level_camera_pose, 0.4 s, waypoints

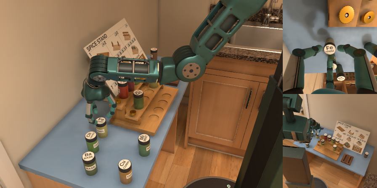R -172 579 694, 1 100 0, 59 0 -80, 49, tips 0 -33 153, 28 16 153, -29 17 153. Base. Camera 680, -2 57 82, 100 3 0
R457645423501600500559500420049t500500500i500500500m500500500 B500500500

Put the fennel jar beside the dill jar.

R457652424501600500559500420049
